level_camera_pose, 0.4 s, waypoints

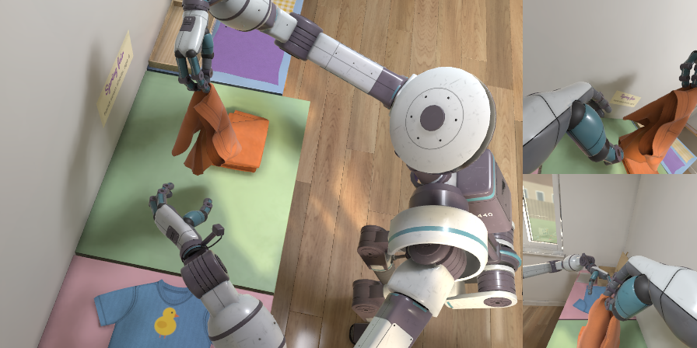R -72 1109 928, 26 87 -42, -48 -26 -84, 0, tips 22 54 150, 31 70 154, 6 68 152. L -109 1288 710, 22 47 86, 95 7 -29, 79, tips 21 -8 153, 30 -108 155, 5 -108 154. Base. Camera 2389, 5 85 52, 100 -6 0
R482777482526587458452474416000t500500500i500500500m500500500 L473822427522547586595507471079t500500500i500500500m500500500 B500500500

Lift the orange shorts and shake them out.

R482777482526587459452475416000t503519491i498482492m500496498 L473822427522547586595507471080
